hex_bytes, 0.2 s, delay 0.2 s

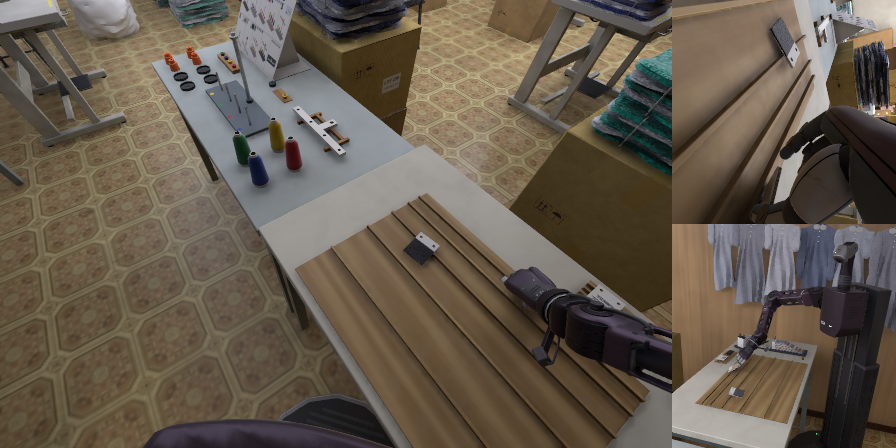R 382 602 255, 43 85 29, -55 0 83, 31, tips 13 9 104, 13 68 106, 5 37 58, -8 34 52, -18 33 47. Base. Head 15 54. Camera 1437, 0 81 58, 100 0 0

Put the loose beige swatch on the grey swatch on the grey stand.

8037FC80180080080090B80080080080080080080080080080080080080180080C800800800800800
